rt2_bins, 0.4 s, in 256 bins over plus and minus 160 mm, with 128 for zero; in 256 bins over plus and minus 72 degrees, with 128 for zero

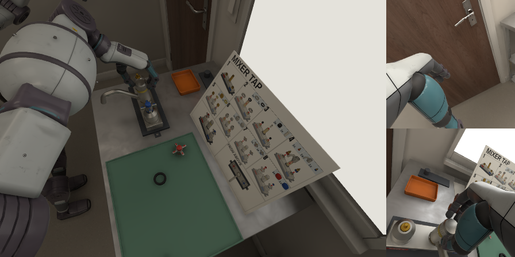R 725 -99 143, 0 3 -100, 94 -35 -1, 41, tips 22 27 153, 33 88 154, 8 89 154. L 705 476 205, 0 0 -100, -100 0 0, 119, tips 22 14 152, 30 -130 154, 6 -130 154. Base. Camera 691 -611 618, 23 47 -85, 91 -41 2

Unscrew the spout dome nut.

0 128 128 128 128 129 43 168 128 128 128 128 128 128 129 128 128 128 128 128 128 128 128 0 128 128 128 128 128 128 128 128 128 128 128 128
